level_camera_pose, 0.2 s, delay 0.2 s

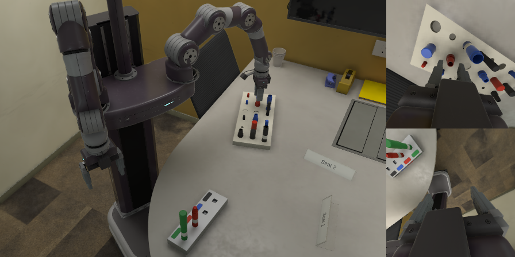R -282 866 777, 0 100 0, -84 0 -54, 94. L 306 1102 1512, 1 100 0, 10 0 -99, 37. Base. Camera 1184, -1 65 76, 100 1 0
R429716444500600500416500446094 L576776628501600500510500401037 B500500500

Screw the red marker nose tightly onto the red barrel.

L576783628500600500510499401037
